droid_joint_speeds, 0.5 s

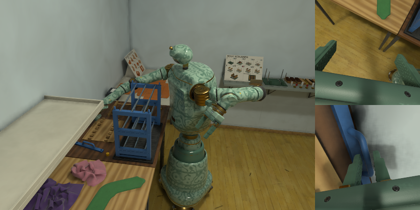R joints 85 13 -107 34 -144 55 -25, 765 -285 47, 61 -35 -71, 62 -35 71, 22. L joints 86 147 -63 130 140 -70 -9, 243 526 343, 63 0 -78, -18 -97 -15, 110. Torso joints 288. Base. Camera 819 1394 1004, -32 -83 -46, -94 35 2

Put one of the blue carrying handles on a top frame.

[-0.02, -0.03, 0.02, -0.08, 0.03, -0.03, -0.04, 0.80, 0.00, 0.00, 0.00, 0.00, 0.00, 0.00, 0.00, 0.00, 0.000, 0.000, 0.000, 0.000]
